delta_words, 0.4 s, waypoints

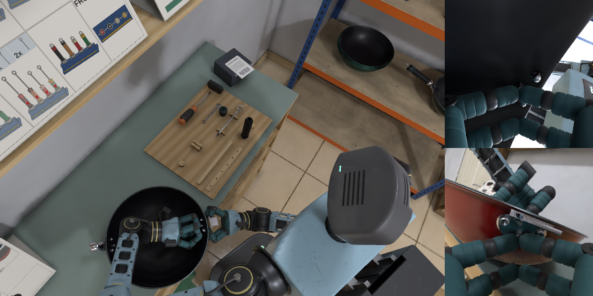R 20 1038 256, -96 -23 -17, -7 -38 92, 0, tips 19 -7 109, 19 8 110, -19 6 111, -19 -7 112. L 30 1013 231, 97 22 8, 17 -90 40, 0, tips 19 7 109, 19 -7 109, -19 -5 108, -19 5 108. Base. Camera 1090, 8 88 46, 100 -9 0

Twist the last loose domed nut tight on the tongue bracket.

R left 1 tipaway 0 open 1t500504498i500493495m500498499r500502499 L left 8 down 19 away 2 tipaway 54 cw 23 tipleft 13t500490492i500515487m500512489r500488489 B500500500
